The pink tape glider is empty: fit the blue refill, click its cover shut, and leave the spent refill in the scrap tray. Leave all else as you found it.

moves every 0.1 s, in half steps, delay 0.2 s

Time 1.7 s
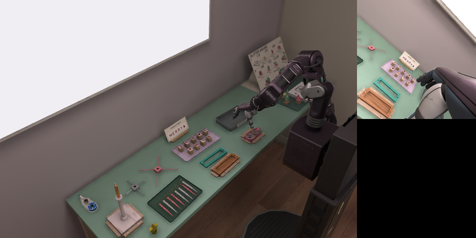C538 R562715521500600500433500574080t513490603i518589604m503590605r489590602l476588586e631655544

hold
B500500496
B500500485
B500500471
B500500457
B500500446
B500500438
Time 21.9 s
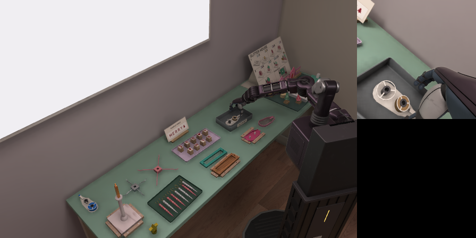C538 R574776621496600497433500574062t512502605i520577606m506577605r491534555l482533550e654715588

R531414443472462520500
R532416442472462524500
R532418442473462525500
R528426447476466522500
R522440457481472518500
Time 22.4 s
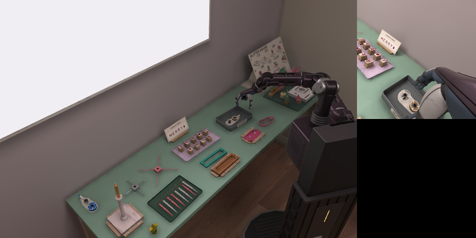C538 R582754607485595472413501550062t512502605i520577606m506577605r491534556l482533550e672712591

R512466474488484511500
hold
hold
hold
hold
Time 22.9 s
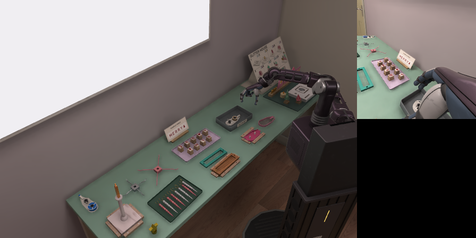C538 R586744599480589459407495536062t512502605i520577606m506577605r491534556l482533550e680715591

R533502515502508494500i500501500
R567506533505518489500t500507500i500497500m500496499r500500499l501500499
R591506544507522486500t501500500i500501500m500499500r501500500l501500500e569480486
R597508546508524484500t500510500i499495500m500495500r500500499l501500499e570476482
R599508547508524484500t500498500i500501500m500502501r500500501l500500501
R599508549508526484500m500502500
